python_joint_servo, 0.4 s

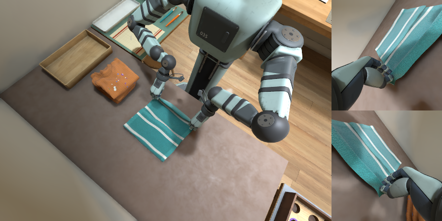R joints 19 43 116 133 17 85 -92, 336 -94 826, -1 3 -100, 100 4 -1, 1, tips 14 35 103, 17 49 106, 4 48 105, -11 42 102. L joints 91 25 44 135 62 65 12, 339 143 826, -2 0 -100, -100 8 2, 1, tips 14 -36 102, 18 -50 105, 4 -49 104, -11 -45 103. Torso joints 779. Base. Camera 651 145 1616, -32 -18 -93, -63 78 7
right.servo_j([0.323, 0.753, 2.027, 2.329, 0.299, 1.476, -1.614])
right.gripper.move(0.001)
right.move_thumb(0.014, 0.035, 0.103)
right.move_index(0.017, 0.049, 0.106)
right.move_middle(0.004, 0.048, 0.105)
right.move_ring(-0.011, 0.042, 0.102)
left.servo_j([1.589, 0.428, 0.776, 2.354, 1.081, 1.132, 0.210])
left.gripper.move(0.001)
left.move_thumb(0.014, -0.036, 0.102)
left.move_index(0.018, -0.050, 0.105)
left.move_middle(0.004, -0.049, 0.104)
left.move_ring(-0.011, -0.045, 0.103)
torso.move(0.779)
base.move(0.000, 0.000, 0.000)

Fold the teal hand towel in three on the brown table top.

right.servo_j([0.270, 0.779, 2.120, 2.348, 0.349, 1.394, -1.578])
right.move_thumb(0.015, 0.049, 0.097)
right.move_index(0.017, 0.037, 0.101)
right.move_middle(0.004, 0.041, 0.102)
right.move_ring(-0.011, 0.043, 0.102)
left.servo_j([1.622, 0.447, 0.788, 2.361, 1.063, 1.088, 0.176])
left.gripper.move(0.000)
left.move_thumb(0.015, -0.048, 0.097)
left.move_index(0.017, -0.039, 0.101)
left.move_middle(0.004, -0.045, 0.102)
torso.move(0.780)
